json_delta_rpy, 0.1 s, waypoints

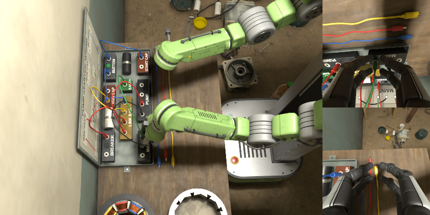R 495 -189 73, 0 -51 -86, -100 0 1, 13, tips 18 -14 147, 18 14 147, -18 15 147, -18 -14 147. L 575 142 78, 30 -4 -95, 12 99 0, 12, tips 18 14 147, 18 -14 147, -18 -16 147, -18 16 147. Base. Camera 513 462 1274, 1 -33 -94, -100 2 -2

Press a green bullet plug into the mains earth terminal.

{"right": {"position": {"x": -0.2, "y": -0.2, "z": -9.6}, "rotation": {"roll": -8.3, "pitch": -0.3, "yaw": 0.1}, "thumb": {"thumb_x": 0.0, "thumb_y": 0.1, "thumb_z": 0.0}, "index": {"index_x": 0.0, "index_y": -0.1, "index_z": 0.0}, "middle": {"middle_x": 0.0, "middle_y": -0.3, "middle_z": -0.1}, "ring": {"ring_x": 0.0, "ring_y": -0.4, "ring_z": 0.1}}, "left": {"position": {"x": -9.8, "y": 0.7, "z": 17.5}, "rotation": {"roll": 0.2, "pitch": 2.2, "yaw": 0.1}, "index": {"index_x": 0.0, "index_y": -0.2, "index_z": 0.1}, "middle": {"middle_x": 0.0, "middle_y": 0.9, "middle_z": -1.2}, "ring": {"ring_x": 0.0, "ring_y": 2.7, "ring_z": 0.4}}, "base": {"forward": -0.7, "left": 0.0, "turn_left": 0.0}}
